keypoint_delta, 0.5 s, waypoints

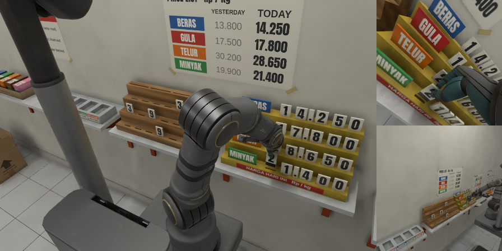R 228 634 695, 4 100 6, 56 -7 82, 0, tips 13 32 105, 13 46 106, 6 37 60. Base. Camera 1585, -5 57 82, 100 9 0

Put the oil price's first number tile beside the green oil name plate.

R501529500500499500500499500t500504500i501496499m500500500 B500500500
